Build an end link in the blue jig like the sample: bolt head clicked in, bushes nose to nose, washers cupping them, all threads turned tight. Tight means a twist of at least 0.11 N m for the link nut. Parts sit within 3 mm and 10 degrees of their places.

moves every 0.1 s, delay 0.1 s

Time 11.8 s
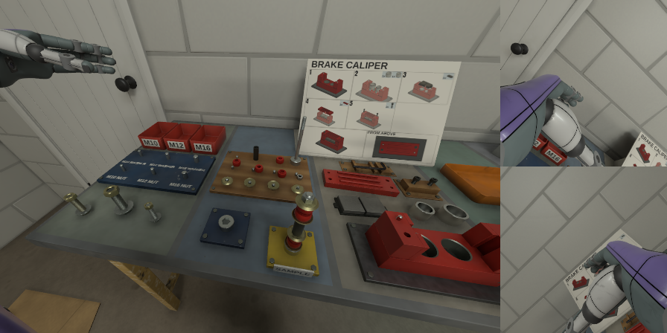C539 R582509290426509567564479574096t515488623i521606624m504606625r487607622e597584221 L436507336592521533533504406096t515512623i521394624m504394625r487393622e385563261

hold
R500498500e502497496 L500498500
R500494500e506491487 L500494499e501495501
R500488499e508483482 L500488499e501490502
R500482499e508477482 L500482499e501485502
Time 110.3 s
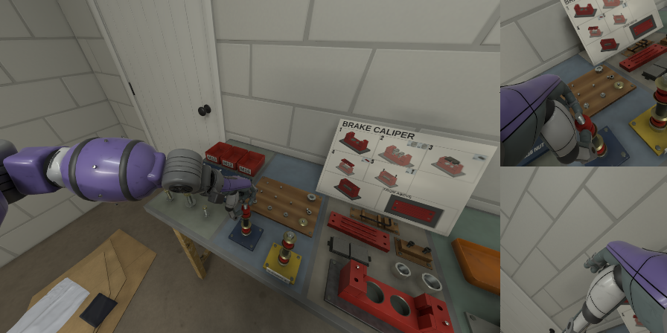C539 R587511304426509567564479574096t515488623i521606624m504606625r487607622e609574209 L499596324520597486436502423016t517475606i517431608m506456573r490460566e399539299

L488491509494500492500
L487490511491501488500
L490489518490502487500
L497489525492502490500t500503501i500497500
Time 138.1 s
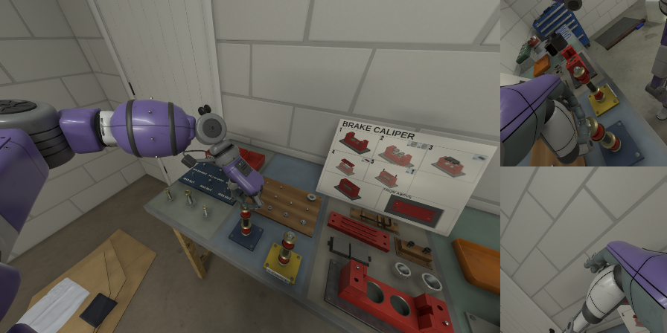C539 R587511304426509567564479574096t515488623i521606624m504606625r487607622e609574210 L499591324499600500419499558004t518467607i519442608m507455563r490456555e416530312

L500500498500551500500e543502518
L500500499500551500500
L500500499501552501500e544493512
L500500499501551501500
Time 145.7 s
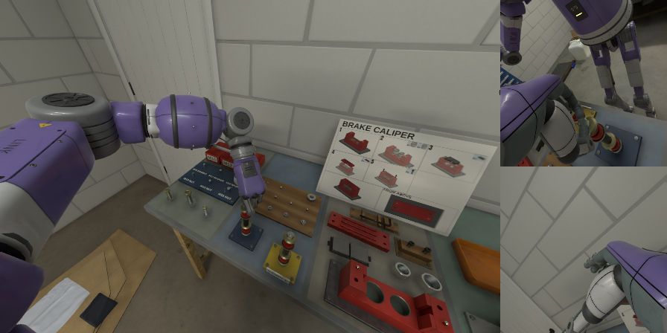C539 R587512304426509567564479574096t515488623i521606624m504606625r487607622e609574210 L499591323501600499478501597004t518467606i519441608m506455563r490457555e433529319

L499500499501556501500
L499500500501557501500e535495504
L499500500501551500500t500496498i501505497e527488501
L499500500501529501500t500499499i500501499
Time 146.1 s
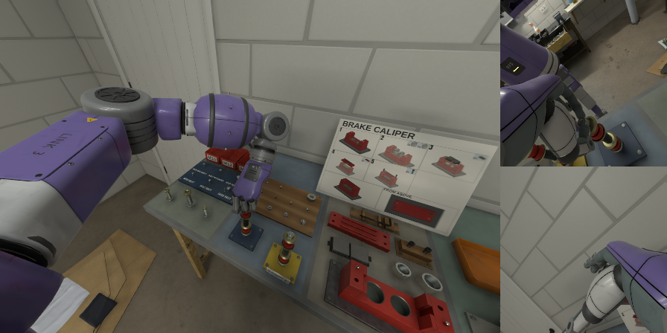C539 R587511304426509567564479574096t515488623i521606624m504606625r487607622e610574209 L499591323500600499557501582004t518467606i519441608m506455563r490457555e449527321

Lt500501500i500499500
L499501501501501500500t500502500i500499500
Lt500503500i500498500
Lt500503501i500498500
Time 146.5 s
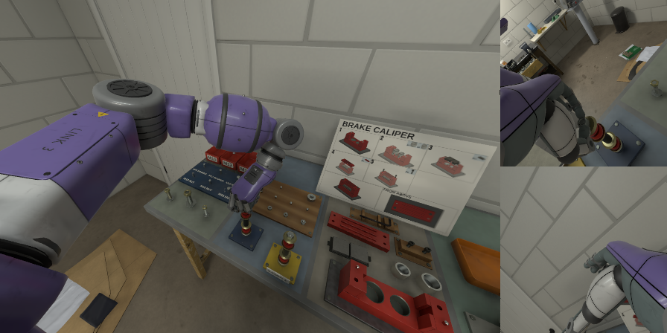C539 R587512304426509567564479574096t515488623i521606624m504606625r487607622e609574210 L499591323500600499576501565006t518468606i519440608m506455563r490457555e453525321

Lt500504500i499494500m500501503r500501503
Lt500502500i499495500m500501507r500501505
Li499497500m500502507r500501505
Lm500500506r500501505
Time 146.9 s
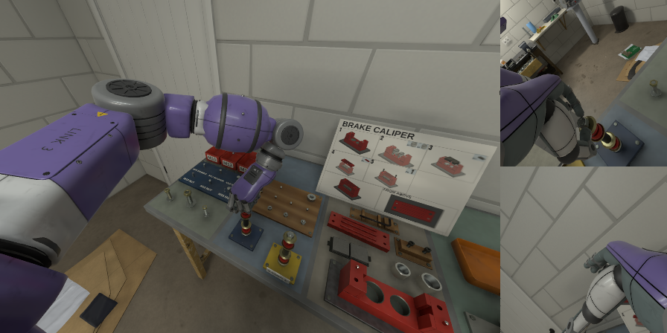C539 R587512304426509567564479574096t515488623i521606624m504606625r487607622e609574210 L499591323500600500576500565012t518472607i518435608m506456566r490458558e453525321

L500500500500493500500m500500505r500501505
L501500500500472500500r500501504
L501500500500453500500r500501503e479503499
L500500501500445500500
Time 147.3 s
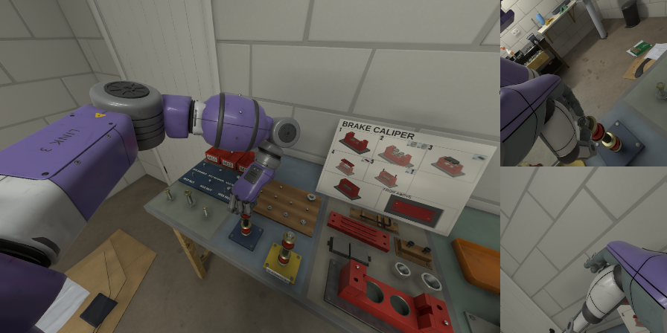C539 R587512304426509567564478574096t515488623i521606624m504606625r487607622e609574210 L499591323500600500563500577012t518472607i518434608m506457573r490459564e450526322

L500499502500445500500e464503495
L500500501500444500500e458500491
L500500501500443500500
L500499501500444499500e453498484
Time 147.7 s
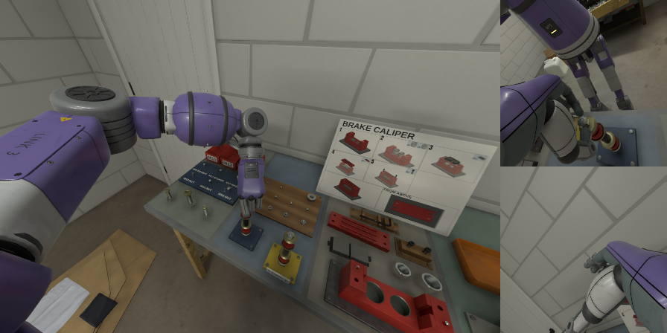C539 R587511304426509567564478574096t515488623i521606624m504606625r487607622e609574210 L499592323499600501486499599012t518472607i518434608m506457574r490460566e436527319

L500500501500444499500
L499500501500443499500e457491478
L499499501500447499500
L500499500500455499500e474486482
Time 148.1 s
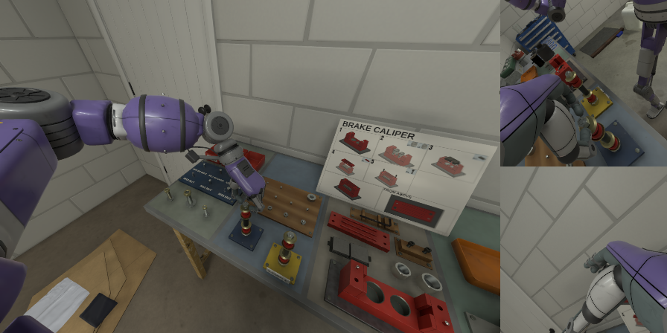C539 R587511304426509567564478574096t515488623i521606624m504606625r487607622e610574210 L499592324499600500417499555012t518472607i518434608m506457574r490460566e416525312

L500500499500460500500
L500500500500463500500
L499499500500465500500e489495491
L499500499500467500500e491507494
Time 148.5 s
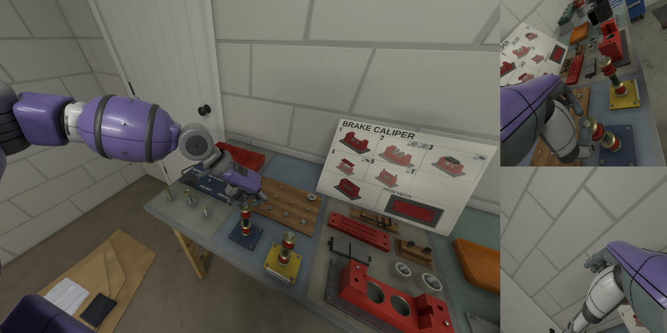C539 R587511304426509567564479574096t515488623i521606624m504606625r487607622e609574210 L499591324499600500400499496012t518472607i518434608m506457574r490460566e408519306

L499501500500467500500
L500500501500464500500
L500500501500460500500
L500499501501456500500
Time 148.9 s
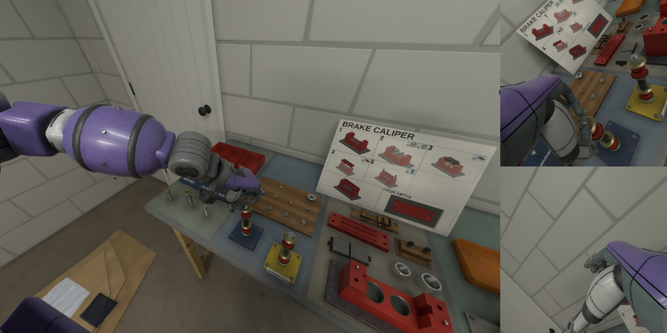C539 R587512304426509567564478574096t515488623i521606624m504606625r487607622e609575210 L499592324499600499418499442012t518472607i518434608m506457574r490460566e407523306

L500500500501450500500e531503522
L500500500500446500500
L500500500500443500500e555500528
L500499500501449501500
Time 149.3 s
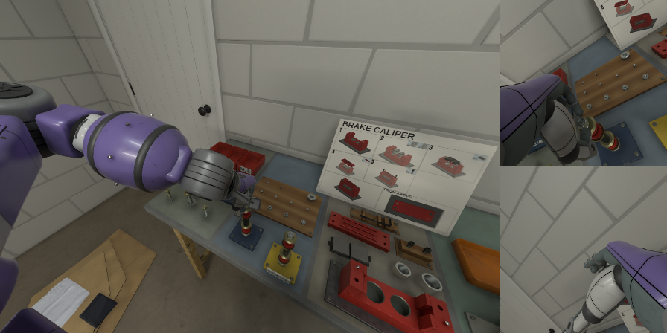C539 R587511304426509567564479574096t515488623i521606624m504606625r487607622e610574210 L498591324500600499470499405012t518472607i518434608m506457574r490460566e418524313

L499500499501469502500
L499500499500488501500
hold
hold
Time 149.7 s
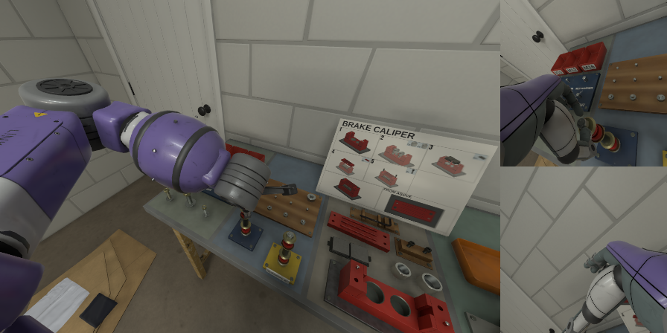C539 R587511304426509567564479574096t515488623i521606624m504606625r487607622e609574210 L498591324500600500518500402012t518472607i518434608m506457574r490460566e432524318

Lt500496500i500504500
Lt499495500i500505500
Li500506500
Li501506500
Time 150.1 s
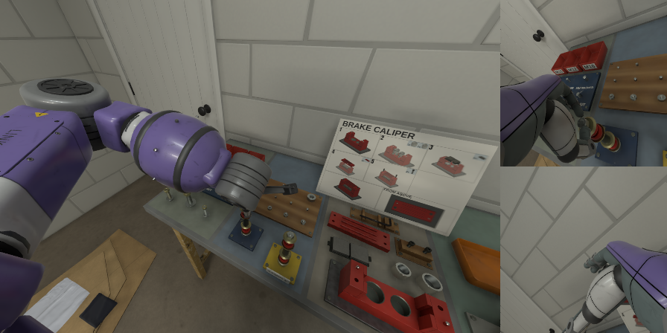C539 R587511304426509567564479574096t515488623i521606624m504606625r487607622e609574210 L498591324500600500518500402008t518469607i518437608m506457574r490460566e432524318

Lt500503500i501506500
Lt500502499i500501499
Lt501498498i501503497m500500499r500500499
Lt501493497i501505496m500500497r500500497
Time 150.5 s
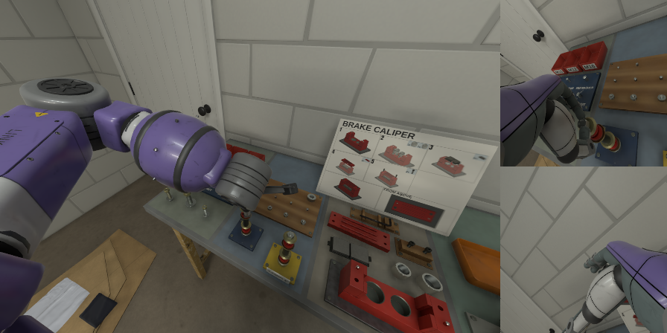C539 R587511304426509567564479574096t515488623i521606624m504606625r487607622e610574209 L498591324500600500518500402006t517470606i518441608m506457574r490460566e432524318

L500500500500505500500t501492497i501506497
L501500501500526500500t500493497i501507497m500500497r500500497
L501500501500546500500t500493497i501508497m500500497r500500497e455495481
L499500501500555500500m500500497
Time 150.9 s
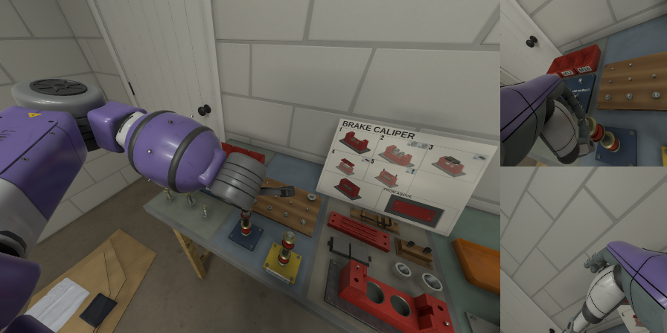C539 R587511304426509567564479574096t515488623i521606624m504606625r487607622e609574210 L498591324500600500502500400004t518468606i518441608m506457571r490460563e427524317

L500501500500555500500m500500497r500500497
L500501500500552499500e463497475
L500501500499547499500m500500497r500499497
L501501500499542499500e491489491
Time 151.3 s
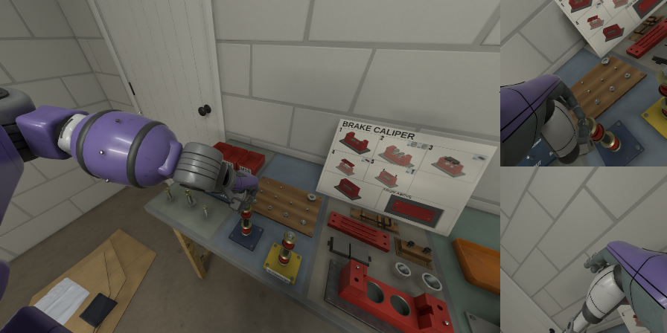C539 R587511304426509567564478574096t515488623i521606624m504606625r487607622e610574210 L499591324499600500431499428003t518467606i518441608m506456567r490460559e409523307

L501501500500537499500m500500497
L500500501500533499500i502508496m500499498r500499499
L500500501500533500500e503506503
L501501501500536500500e503521506
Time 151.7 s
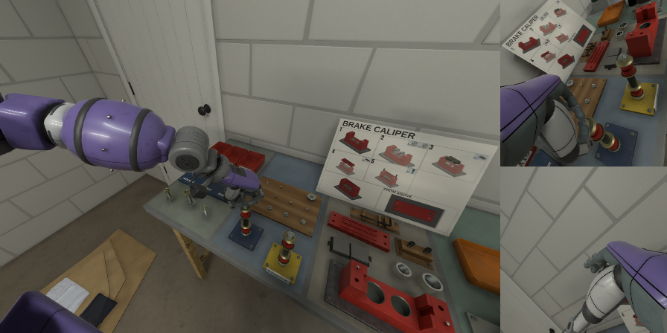C539 R587511304426509567564479574096t515488623i521606624m504606625r487607622e610574210 L499591324499600500403499476003t518467606i518441608m506456564r490458557e406519304

L501501500500538499500m500499499r499499499e508528509
L501501499500541499500
L501500499500548500500
L501500499500554500500
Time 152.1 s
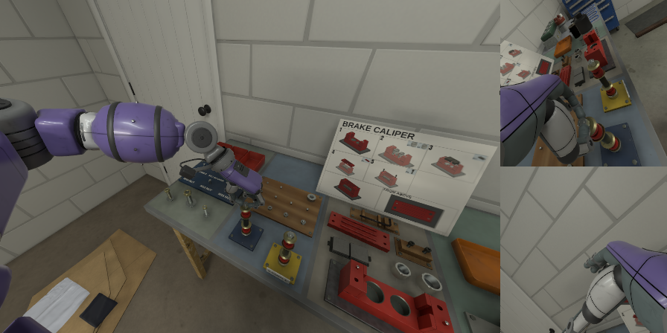C539 R587511304426509567564478574096t515488623i521606624m504606625r487607622e610574210 L499591324500600500408500539004t518467606i519441608m506455562r489457556e414529310

L501500499500557500500
L500500499500558500500e548503521
L500501499500557500500
L500501499501557501500e548494514
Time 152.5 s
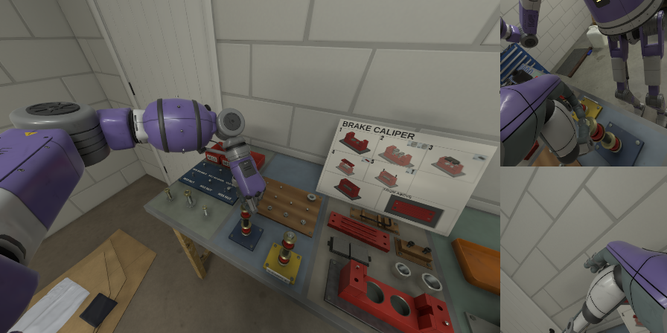C539 R587511304426509567564478574096t515488623i521606624m504606625r487607622e609574210 L499591324501600500457501591004t518467606i519441608m506455562r489457556e427532317

L499501499501557501500
L499501499501557501500e540493507
L499501500501557501500e536487504
L499500500501550501500t500496498i500506497e527482501
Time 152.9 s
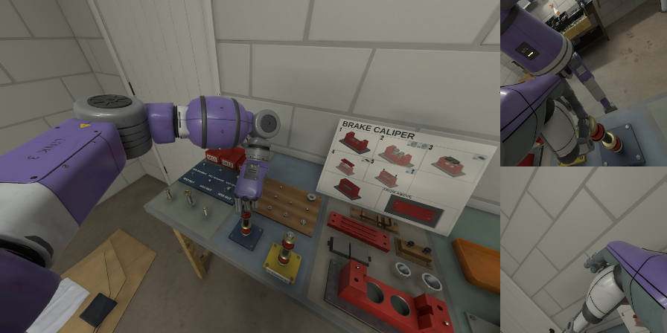C539 R587511304426509567564479574096t515488623i521606624m504606625r487607622e609574210 L499591323501600499539501592004t518467606i519441608m506455562r489457556e445530321

L499500501501529501500t500499500i500501500
L499500501501509501500t500501500i500499500
Lt500502500i501498500
L499501501501500500500t500503500
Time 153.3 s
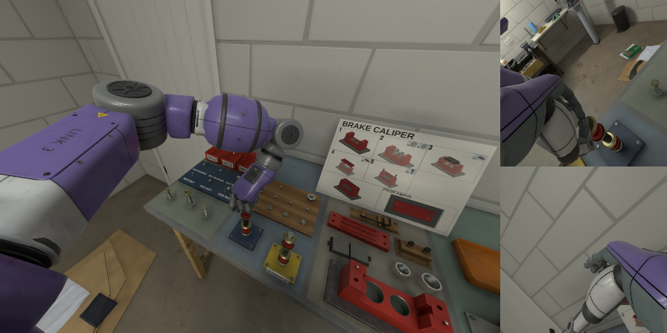C539 R587511304426509567564478574096t515488623i521606624m504606625r487607622e609574210 L499591323500600499576501565005t518467607i519440609m506455562r489457556e453526321

Lt500503500i500498500
L500500500t500504500i499494500m500501503r500501502
Lt500502500i499495499m500501506r501502506
Li499497499r501503507
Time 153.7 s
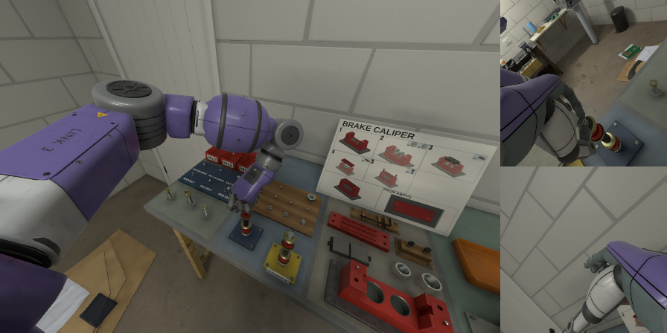C539 R587511304426509567564479574096t515488623i521606624m504606625r487607622e609574210 L499591323500600500576500565010t518471607i519437609m506455563r489457556e453526321

Lm500500506r500502506
L500500500500493500500i499500500m500500506r500500504
L500500500500472500500m500501505r500500503e489502500
L501500501500453500500
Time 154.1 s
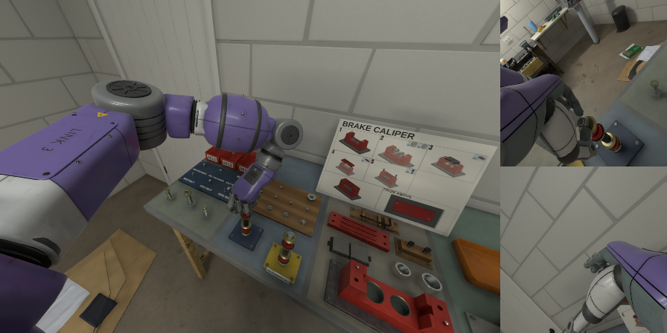C539 R587511304426509567564478574096t515488623i521606624m504606625r487607622e609574210 L499591323500600500574500568012t518472607i518434608m506456571r490460564e452526321

L501500501500445500500r500500501e469504497
L500500501500444500500
L500500501500444500500e458500491
L500500501500443500500
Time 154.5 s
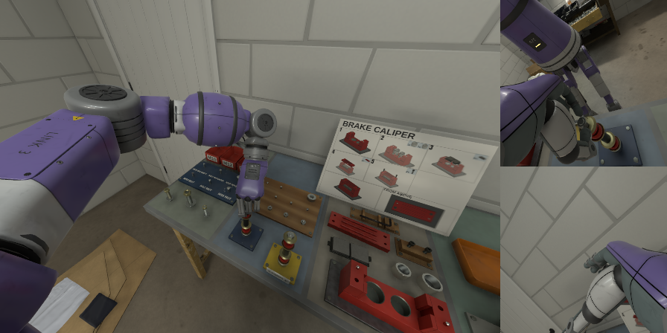C539 R587511304426509567564478574096t515488623i521606624m504606625r487607622e610574209 L499591323499600501508500600012t518472607i517434608m506457574r490460566e440527320

L500499502500444499500e452497483
L499500501500445499500
L499500501500443499500e454494477
L499500500500447499500
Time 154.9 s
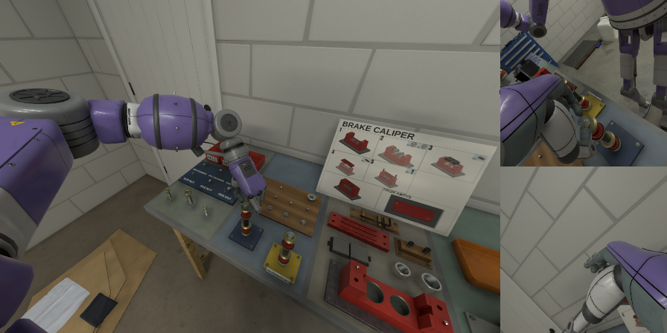C539 R587512304426509567564478574096t515488623i521606624m504606625r487607622e609575210 L499592324499600500430499572012t518472607i517434608m506457574r490460566e421527314

L500499500500454500500e474484482
L500499500500461500500
L500500500500463500500
L499501499500465499500e489495491
